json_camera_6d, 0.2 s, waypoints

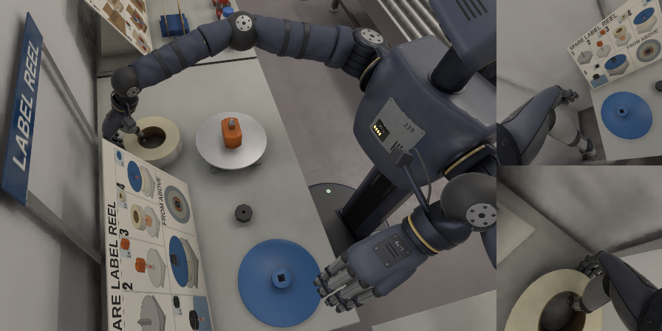R -339 -63 952, 23 45 86, -94 33 7, 53, tips 15 14 124, 21 81 125, 4 83 125, -13 82 121, -28 84 109. L 171 173 552, -6 53 85, 89 -36 28, 96, tips 15 12 123, 21 -106 124, 4 -106 125, -13 -107 122, -28 -104 102. Base. Camera 833, 6 -53 -85
{"right": {"position": [-0.339, -0.063, 0.952], "rotation": [0.254, 0.826, -0.503, -0.940, 0.333, 0.072], "gripper": 0.053, "thumb": [0.015, 0.014, 0.124], "index": [0.021, 0.081, 0.125], "middle": [0.004, 0.083, 0.125], "ring": [-0.013, 0.082, 0.121], "little": [-0.028, 0.084, 0.109]}, "left": {"position": [0.171, 0.173, 0.552], "rotation": [-0.452, -0.772, 0.447, 0.890, -0.358, 0.283], "gripper": 0.096, "thumb": [0.015, 0.012, 0.123], "index": [0.021, -0.106, 0.124], "middle": [0.004, -0.106, 0.125], "ring": [-0.013, -0.107, 0.122], "little": [-0.028, -0.104, 0.102]}, "base": [0.000, 0.000, 0.000]}

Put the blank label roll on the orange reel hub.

{"right": {"position": [-0.339, -0.060, 0.958], "rotation": [0.254, 0.826, -0.503, -0.940, 0.333, 0.072], "gripper": 0.048, "thumb": [0.015, 0.016, 0.124], "index": [0.021, 0.080, 0.125], "middle": [0.004, 0.081, 0.125], "ring": [-0.013, 0.081, 0.121], "little": [-0.028, 0.084, 0.109]}, "left": {"position": [0.170, 0.173, 0.552], "rotation": [-0.452, -0.772, 0.447, 0.890, -0.358, 0.283], "gripper": 0.096, "thumb": [0.015, 0.012, 0.123], "index": [0.021, -0.106, 0.124], "middle": [0.004, -0.106, 0.125], "ring": [-0.013, -0.107, 0.122], "little": [-0.028, -0.104, 0.102]}, "base": [0.000, 0.000, 0.000]}
